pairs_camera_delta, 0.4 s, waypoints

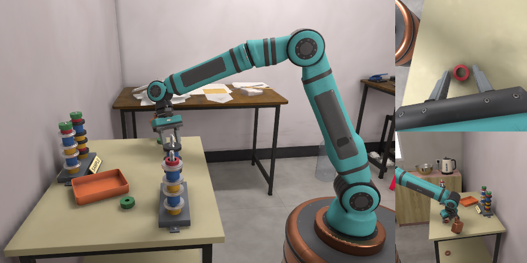R -99 62 1172, 21 98 -2, -87 18 -47, 48. Camera 489, -1 -94 -35

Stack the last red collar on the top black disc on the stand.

position x=-1 y=+1 z=+1 rotation rx=+0.5 ry=+0.0 rz=+0.0 grip=-25
